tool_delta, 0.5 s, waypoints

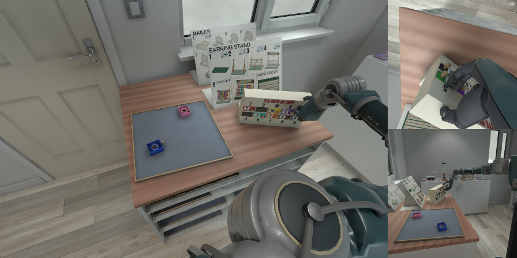R 452 457 546, 9 38 92, -4 92 -38, 40, tips 15 23 124, 23 79 126, 6 77 126, -10 40 66, -21 39 60. Base. Head -50 48. Camera 1421, 0 74 67, 100 0 0

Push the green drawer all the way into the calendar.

R489497472464494494508t500492501i500505500m500507499l500500500 B500500500
